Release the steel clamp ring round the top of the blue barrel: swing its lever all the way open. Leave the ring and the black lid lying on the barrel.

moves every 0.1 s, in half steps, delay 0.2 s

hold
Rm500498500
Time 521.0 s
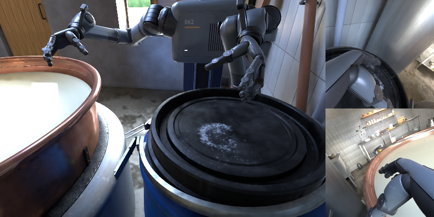C531 R418543418542550424414496450096t517487622i529606624m506607625r482607621e456553540 L539545359419548465452483586096t517513622i529394623m506393625r482393621e590596437

Rm500481499r501490501
Rm500456486r504458495
Ri500499500m500444464r505437468
Rm500457457r504447448
Rm500480468r501475453
hold
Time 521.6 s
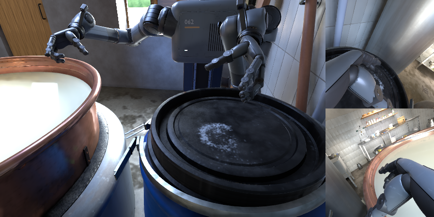C531 R418543418542550424414496450073t517487622i529605624m506549593r487544593e456553540 L539545359419548465452483586096t517513622i529394623m506393625r482393621e590596437

Rm500498493r500500492
Rm500500495r500500497
R509504486501496502500e492512489 L507502501499498498500
R524508467504490503500e479524473 L514506502500494496500e522502495
R537514446505484504500 L523510501498492492500e542502489
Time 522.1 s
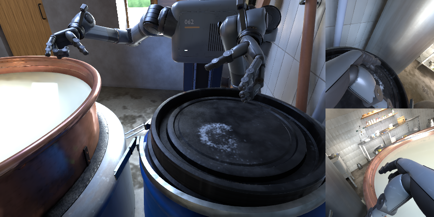C531 R418543417542550425414495449071t517487622i529605624m506544575r487540567e456554539 L539545360420548464452483586096t517513622i529394623m506393625r482393621e590596437

R546518428505480506500 L532512501499490489500e553500486
R553520420505478506500 L535514502499488489500e558498485
R555520419505478506500 L530516502498486488500e561494486
R553522420507478505500 L529518503498486488500e550496492
R552524418505480506500 L526516502498488488500e533498498
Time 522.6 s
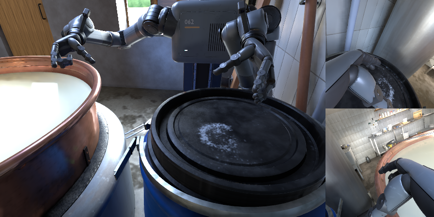C531 R431548399553556436425494434071t517487622i529605624m506544575r487540567e442553528 L547549360429555456442490581096t517513622i529394623m506393625r482393621e604596433

R552526418505480506500 L523516501498488488500
R553526420505478506500 L522518502498488488500
R551528421505478506500 L520520503498488488500
R551530421505478506500 L517520502499488489500e503504514
R551534421506476508500 L514520502499486489500e493506517
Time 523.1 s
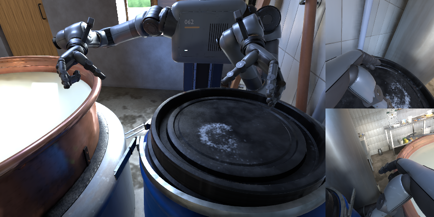C531 R445555377561563451441495420071t517487622i529605624m506544575r487540567e427546508 L554554360441561447432499573096t517513622i529394623m506393625r482393621e611596435

R552538423506474508500 L510522502498486488500e493506517
R551544426506474508500 L509522500498488488500e493506517
R550550428508472507500 L507522501498488488500e493506517
R548554436508470507500 L505522502498488488500e493504517
R545560447509468509500 L504522503498488488500e490504516
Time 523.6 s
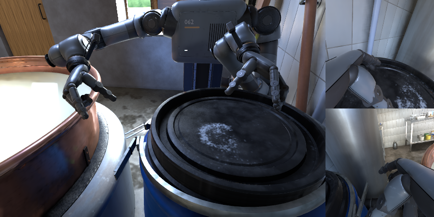C531 R459567358565570472462498407071t517487622i529605624m506544575r487540567e422547481 L557560360456566439424508564096t517513622i529394623m506393625r482393621e609597439

R535558464506472508500 L501520502497490490500e493504513
R524546481504478507500 L501516502498492492500
R512528493502488504500 L501510502500494496500
R504510498501496502500
R500500500
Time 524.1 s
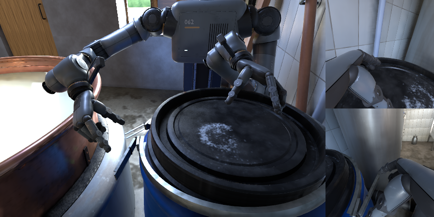C531 R467580350565575490484501401071t517487622i529605624m506544575r487540567e426556466 L558565360467568435419515557096t517513622i529394623m506393625r482393621e608598442

R500498500500500500500
hold
hold
L499508503
L502524508
L504534512
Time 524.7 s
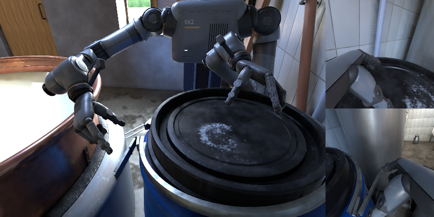C531 R466580350565575491484502401071t517487622i529605624m506544575r487540567e426556465 L558565361467568435419515557096t517513622i529394623m506393625r482393621e608598442

L502536512
L500532509
L500522504
L503520501
Lr500503501
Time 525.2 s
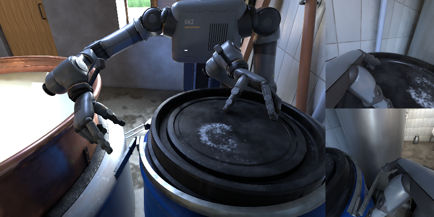C531 R466580350565575491484501401071t517487622i529605624m506544575r487540567e426556465 L558572363467568434419517557096t517513622i529394623m506393625r482391620e613599449

hold
L503516496t498500500r500504501
Lt497500500
R512510498 L503518496r500504502
R530526500503500501500 L501522497t496500500r500505502
R543538500 L501526497
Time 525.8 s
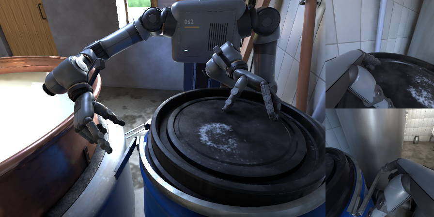C531 R467580350565575491484501401071t517487622i529605624m506544575r487540567e426556465 L558572363468567434420518557096t519513622i529394623m506393625r482391620e613599449

R546542496504500498500 L503530496t495500500r501506502
R541542497 Lt495501499
R536538495503500501500 L503532496t494501499r501507502
R519528492505510502500 Lt493501499
R498516488507524501500 Lr501508502
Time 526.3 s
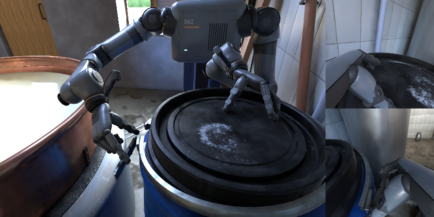C531 R478591350565575492484504401071t517487622i529605624m506544575r487540567e429560464 L558572364467567433420518557096t520513622i529394623m506393625r482391620e614598450

R485510490510534502500 L502532495t492500499
R476512492511538503500i500502500e488478507 Lt491500499r501508503
R469514496511542503500e489482510 Lt490499499r501508503
R461518502512544501500t501503501i501505498 Lt490498500r501509503
R453520509512546501500i501507497 Lt489497500
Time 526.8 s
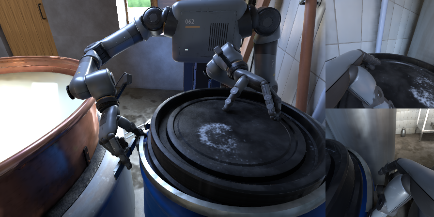C531 R479591348561577480460508409072t517484621i528600625m506544575r487540567e427556463 L559572364468566432420519557096t520515621i529394623m506393625r482392621e614598450

R454520508512548501500t503507503i501510497 Lt489496500
R456520507514550502500t503509503i501512496
R457520509514552502500t504510504i501512495 Lt489496500
R458520511513552500500t506513505 Lt489495500
R463520510515552499500t509517507 Lt489494500r501509502
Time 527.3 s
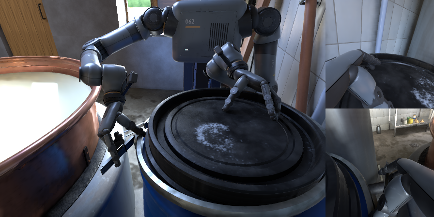C531 R474592351551579466433512427079t512478617i529603625m506544575r487540567e425553465 L559572364467566433420518557096t518515621i529394623m506393625r482392621e614599449

R464520510515554499500t511520508i501510495 Lt489493500
R467520510515554499500t513522509 Lr501510502
R472522510517556498500t515525510i501510496 Lt488492501r501511503
R473522509518558500500t517523510i501509496 Lt488491501r501512503
R476522510516558501500t519522509 Lt488490501
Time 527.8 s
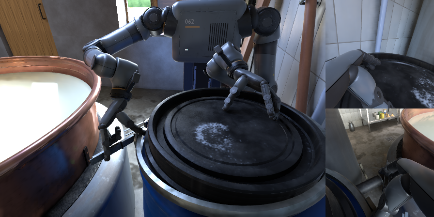C531 R470592355539582458413518453080t508478615i529605624m506544575r487540567e426555463 L559572364467567433420517557096t518513621i529394623m506393625r482390620e614599450

R478522509515560499500t521520508e524528465 Lr501513503
R482522509515560499500t523519508e526528459 Lt488491500
R487520509515562499500t524517508e521510450 Lt488494500r501514503
R490520507515562499500t526515508i501504498e517492441 Lt488496499
R493520508515564499500t525513507e516484440 Lt488495499r501514504
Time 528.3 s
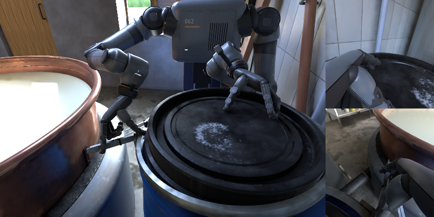C531 R468593360526585455404522485080t507480615i529608622m506544575r487540567e429557457 L559572364467567433420517557096t518510622i529394623m506393625r482391620e614599450

R497520508514564497500t525511507i500503498e518484441
R499520507512566496500t525509507i500503499e519486442 Lr501514504
R502520508510566497500t525507506i500502499e523488440
R505520509510566497500t525506506e526490441 Lt489496500
R506520506512566498500t526504505e528492442
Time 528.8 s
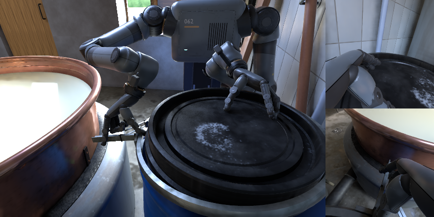C531 R468593365513587453405525520078t504481616i529606623m506544575r487540567e429549448 L559572365467567433419517557096t517509622i529394623m506393625r482393621e613599450

R507520505512568498500t526502504e530492441
R509520504511568499500t528500504e531494443
R509520504511568499500t527498502e534494444
R509520500509564500500t528496502i501507497e534496448
R507520496510558502500t528496502e532500454 Lt490497499
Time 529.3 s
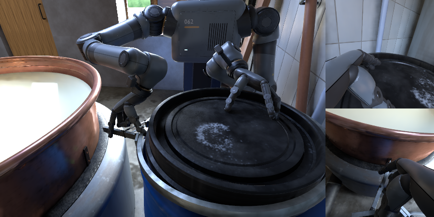C531 R470593370500589455418526552072t500485617i529603624m506544575r487540567e432542439 L559571364467567433420517557096t517508622i529394623m506393625r482392621e614599450

R504520491507550501500e528506463
Ri501507497 Lr501514502
Rt529495501i501505498
Ri500504498 Lr501515502
Ri500504499
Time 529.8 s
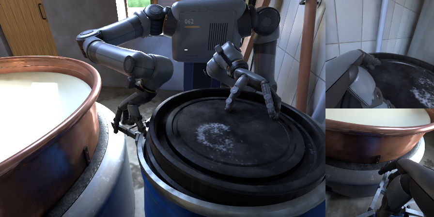C531 R471593371493590457427524564070t499486617i529601624m506544575r487540567e434540435 L559572364467567433420517557096t517508622i529394623m506393625r482392621e614599450

Ri500503500 Lt491498500r501515503
Ri500502500
Ri500499500
R497518486 Lr501515504
Ri500499500
hold
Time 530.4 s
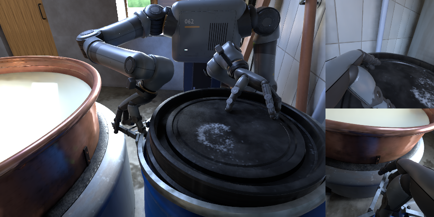C531 R471593371492590458427523564070t499485616i528598625m506544575r487540567e434540434 L559572364467567433420517557096t517507623i529394623m506393625r482392620e614599450

R501518488504540495500i500499501e518510479
R505516493504552495500i500498501e524502469 Lt491500498r502516504
R508516494505558497500e523498470 Lt491501498
R509516491504558495500i500499500e526500468 Lt491500499
R503516489503548496500e520506478 Lr502517503
Ri500503499
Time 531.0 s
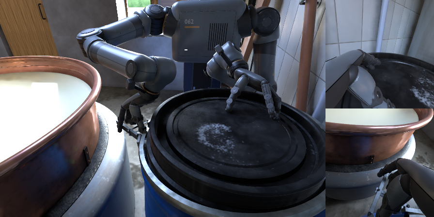C531 R472593373485591462439522576065t494487616i528594626m506544575r487540567e437537430 L559572364467567433419517557095t517506622i529394623m506393625r482392621e614599450

R503518489503536496500 Lt492502499r502517503
Ri500505499
hold
hold
hold
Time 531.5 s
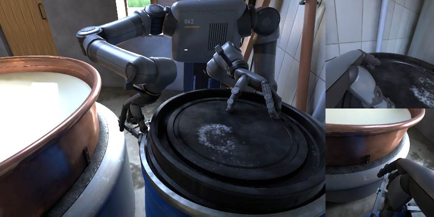C531 R473593373485591463442522578064t491489615i528594626m506544575r487540567e437537430 L559572364467567433420518557093t518503624i529394623m506393625r482393621e614599450

Ri501505499
hold
hold
Lt492504498
Ri501505498
hold
Ri501506498 Lt493504499
hold
Lr502517503
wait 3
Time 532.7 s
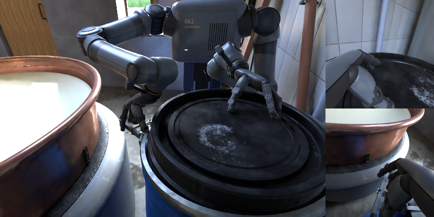C531 R474593373485591463442523578064t491489615i528594626m506544575r487540567e437537430 L560572364467567433420518557091t518501624i529394623m506393625r482393621e614598450

hold
Ri501506499 Lt493505498
hold
hold
Lr502516503
hold
Lt494505499
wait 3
L493536490
hold
Lr501515503
Ri501506499
hold
Ri501507498
hold
R492516489502522499500i501507498e507500492
R491516491501508502500e500484496
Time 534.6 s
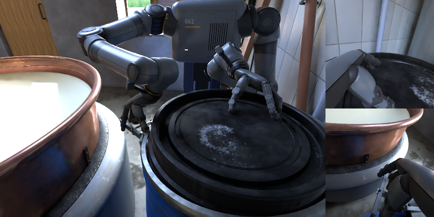C531 R474593373484592463443522579065t491488615i528594626m506544575r487540567e437537429 L560572364468566433420518557090t519500624i529394623m506393625r482393621e614598450

R490514494499498503500i501508498e496478500
R487510493499494503500e496472500
R487506493499490503500e493466504
R488502495499486503500t524500502i500501500e494464505 Le503498510
R491502496500488500500t520501501i500499500e494472505
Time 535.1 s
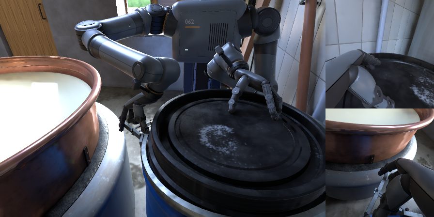C531 R474594374488591460429520567075t509481617i529601624m506544575r487540567e435529430 L560572364468567433420519557090t519500624i529394623m506393625r482394621e614598450

R492502497500494500500i500497501 Lr501514503
R493502495500500500500i500496501 Lr501513503
R495502494499502498500t508504502i500496501
R495504496501502497500t507504502 Lt492506498
R497504495502500499500t506503502i500496501
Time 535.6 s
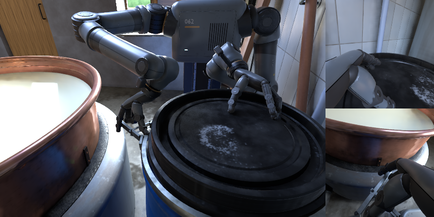C531 R473594374491590458420519556077t525478617i528599625m506544575r487540567e434525431 L560572364469567432419519556090t519501624i529394623m506393625r482394621e614598449

R496502497500492500500t504503502i500496501 Lr501512503
R497502499499482503500t503504502 L494536492507502505500
R497500504501478506500t496504502i500497501
R497496506505480509500t492504502i501507499
R497496508505484509500t490505503i501510498
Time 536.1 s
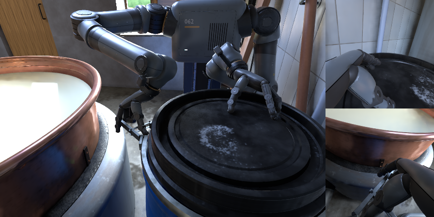C531 R472593375495590457414518547072t529481618i528594626m506544575r487540567e432523434 L559572364469567432419519556090t519500624i529394623m506393625r482394621e614598449

R497500506503488505500t493504503i501510498 Lr501512503
R496502502502492504500 Lt491506499
R499502498502496504500t498501500
R501502497
R501500497503498501500 L495534491t491506498
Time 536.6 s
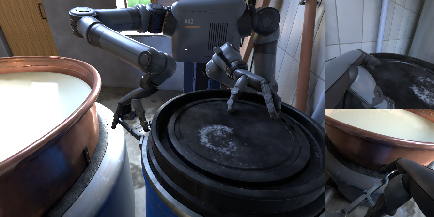C531 R471592378494590458408511537070t518487622i529604624m506544575r487540567e432521435 L559572364469567432419519556090t519500624i529394623m506393625r482393621e614598450

R499490498503496501500 L495524491
R496474502500496500500 L495508491
R496460505500496500500 L495494491r501511503
R494450510500494500500 L495480496
R491448514499490498500 L497468499r500504501
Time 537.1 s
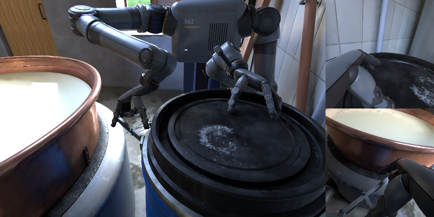C531 R471588378495591458407510534070t517487622i529603624m506544575r487540567e430518438 L559571363469568434419517556092t515502623i529394623m506393625r482397622e612599448

R492448515500486496500 L498460501t504507500r499493498e482498474
R484452513501480493500 L500460500t506507500r499490497
R473454505500474491500 L500464500t506506500r499491497
R457454500499470489500 L500464500
R443452494498470488500 L500462500
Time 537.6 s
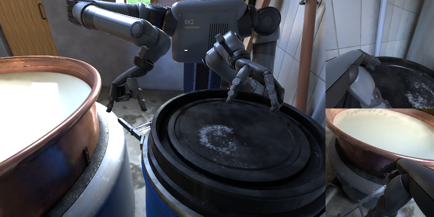C531 R468574381504591458403514521070t517487622i529603624m506544575r487540567e425509452 L559562363467568435419515557096t515512622i529394623m506393625r482397622e606598441

R443458491499474489500 L500468500r500499500
R451468489499480494500 L500478500
R470482491 L500488500
R488494495499496498500
hold
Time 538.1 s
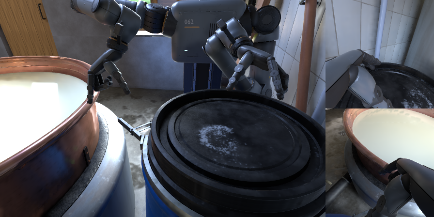C531 R456563380521589460402522498070t517487622i529603624m506544575r487540567e422504472 L559554363467568435419515557096t517512622i529394623m506393625r482393621e601597436

hold
hold
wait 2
R501502502
hold
R500502500
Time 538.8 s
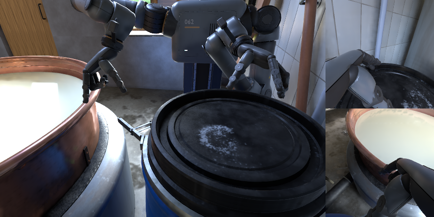C531 R455563380522589460403522497070t517487622i529603624m506544575r487540567e422503473 L559554363467568435419515557096t517512622i529394623m506393625r482393621e601597436

L502500499
hold
hold
hold
hold
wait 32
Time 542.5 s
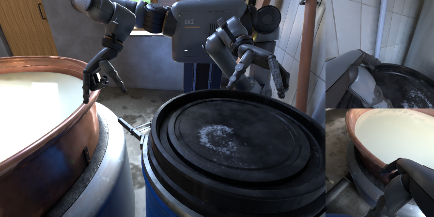C531 R455564380522589460403522497070t517487622i529603624m506544575r487540567e422504473 L559554363467568435419515557096t517512622i529394623m506393625r482393621e601597436

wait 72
R519512492502508504500 L500502491
R538528482502516508500 L501504481500498500500
R552548475501522511500 L503514471e509498495
R556564473500526513500 L503526471e517502502
R550576478500526513500 L501532481
R537580485499522512500 L502534490
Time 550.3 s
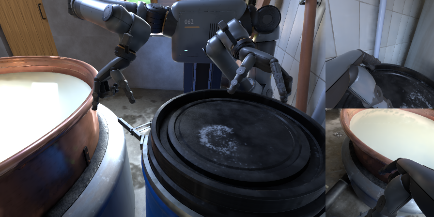C531 R464573375509591459402516513070t517487622i529603624m506544575r487540567e425510452 L559557358467568435419515556096t517512622i529394623m506393625r482393621e602597436

R520568492498514505500 L500530496
R508550498 L500522500
R503528501500500500500 L499512503
hold
hold
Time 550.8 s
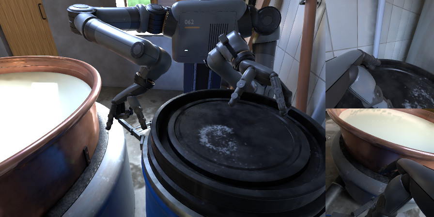C531 R470589372500591458403511523070t517487622i529603624m506544575r487540567e429520438 L559564357467568435419515556096t517512622i529394623m506393625r482393621e606598440

hold
hold
R498498501
R500496500
hold
hold
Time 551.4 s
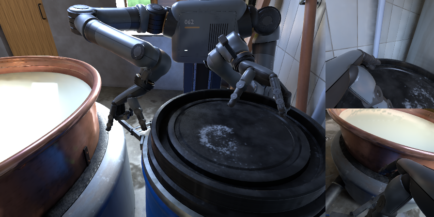C531 R469588372500591458403511523070t517487622i529603624m506544575r487540567e429519439 L559564357467568435419515556096t517512622i529394623m506393625r482393621e606598440

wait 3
L500500500
L500514500
L500530500
L500540500
L500540500
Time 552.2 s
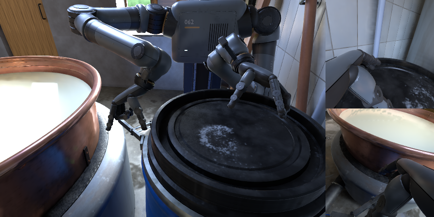C531 R470588372500591458403511523070t517487622i529603624m506544575r487540567e429519439 L559567357467568435419515556096t517512622i529394623m506393625r482393621e607598443

L500530500
L501518502
L502518499
hold
R501500497 Lr500503501
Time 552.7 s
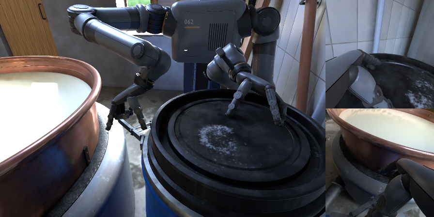C531 R469588373500591458403511523070t517487622i529603624m506544575r487540567e429519439 L559572357468567433419517557096t518512622i529394623m506393625r482391620e610599446

Lt498501500
hold
L503520496t497501499r500504501
L503524496r500504502
L503526496t496501499
R503506496 L503528496
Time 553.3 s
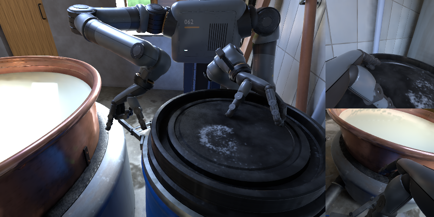C531 R469588373500591458403511523070t517487622i529603624m506544575r487540567e429519439 L559572357468567433419518556096t519512622i529394623m506393625r482391620e611599447

R503514496 L503530496t495502499r500505502
R503520496 L503532496t494503499
R501520497 Lr501506502
R501520497 Lt493503498
R502522495 Lt492503498r501507502
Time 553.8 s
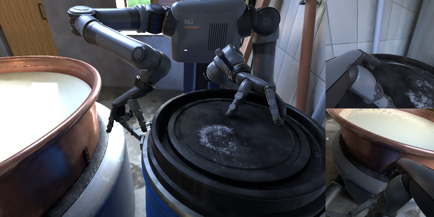C531 R469591373500591458403511523070t517487622i529603624m506544575r487540567e430521438 L559572357468567433420519557096t520512622i529394623m506393625r482391621e611599447

R503524496 Lt492503498
R503530496 Lt491503498r501508502
R503532496
R503530496m500499502 L501534493t490503498r501509502
R504522495m500499502 Lt490502498
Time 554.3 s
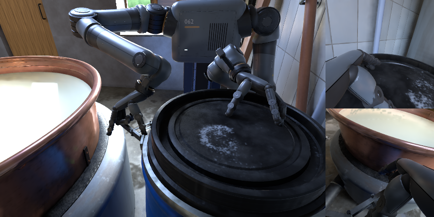C531 R469595373499591458403510523070t517487622i529603624m506544573r487540567e430523437 L559572357468566433420518557096t520513622i529394623m506393625r482391621e611599447

R504518495m500499503 Lt489502498
Lr501510502
Lt489500499
Lt488499499r501510503
Lt488497500
Rm500500503 Lr501511503
Lt488497500
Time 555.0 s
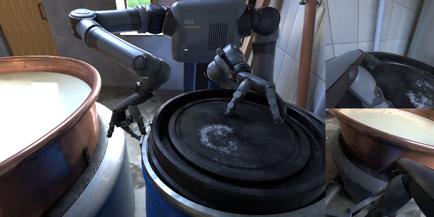C531 R469596373499591458403510523070t517487622i529603624m506544574r487540567e430523437 L559572358468567433419518556096t519513621i529394623m506393625r482391620e611599447

Lt487497499r501512504
R504516495
Lt487497499r501513504
Lt487496499
Lr501514503
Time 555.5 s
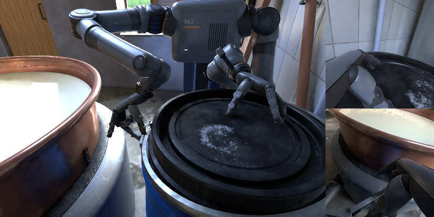C531 R469596373499591458403510523070t517487622i529603624m506544575r487540567e430523437 L559572358468567433419517556096t518513622i529394623m506393625r482391620e611599447

Lt486496500r501515504
R501516497 Lt486495500
R497516499 Lr502516504
R491516500 Lt486495499
R488516502 Lr502516503
R487516505 Lt486494499r502517503
R484516504
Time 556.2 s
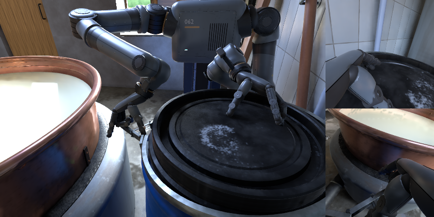C531 R468596373500591458403510523070t517487622i529603624m506543574r487540566e429523438 L559572358468567433419517556096t518512622i529394623m506393625r482391621e610599447

R482516505 Lt486493500
R482514505t498502500 Lt486493500r502518504
R484514504m500502503 Lt486492500
R483512502t496503501m500502503 Lr502519504
R485508501r500501501 Lt486493499
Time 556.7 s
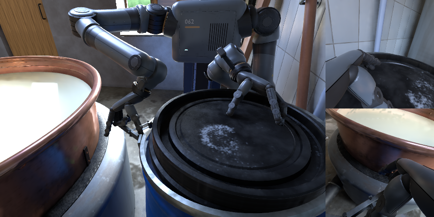C531 R466596375500591458403511523071t520486621i529603624m506543575r487540566e428522441 L560572358468567433419517556096t517513622i529394623m506393625r482391620e610599447

R488504499t494505501 Lr502519504
R490500498t494509502r500501502 Lr502520504
R493498499t494510502m500500498 Lt487493500
R496496497t495509502m500499498 Lt487493500r502521504
R496494497t495508501r500500499
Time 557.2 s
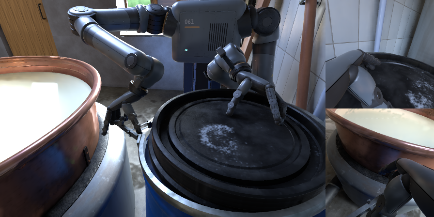C531 R464595376500591457403511524072t518486621i529603624m506545577r487541567e427521443 L559572358467567433419517556096t517512621i529394623m506393625r482391620e610599447

R501494497t496507501
R508494494
R513494491t497503500
R517494489t498501500 Lr502521504
R514492488t500498500
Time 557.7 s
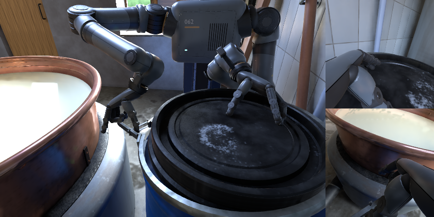C531 R465593375500591458403511523064t515493622i529603624m506544575r487541567e427520442 L559572358467567433419517556096t516513621i529394623m506393625r482392621e610599447

R511486487t502494500
R506478490t503494500 L497524490
R503472492 L497500490t488493499r502521504
R500462496 L497476490e483496475
R496450500 L499456494t494497499e481494467
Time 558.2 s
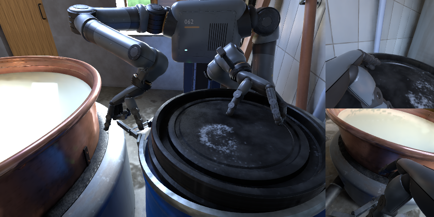C531 R467588374500591457403511523069t516488622i529603624m506544575r487541567e428519441 L559571358468568434419516556096t514510622i529394623m506393625r482397622e609599446

R481436510 L500440500t505504501r499493499e473492462
R461432520 L499440503t510506501r499486498e469492462
R451438523 L499448503t511506501r499485498e472490465
R451456523 L500460500r499488497
R465474516 L500476500
